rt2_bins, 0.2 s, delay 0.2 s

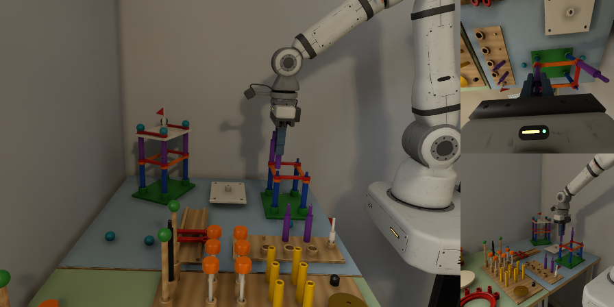R 456 -5 188, 0 0 -100, 2 -100 0, 15. Camera 585 856 433, 0 -96 -29, -100 -1 4

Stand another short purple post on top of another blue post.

0 128 128 125 128 128 128 255
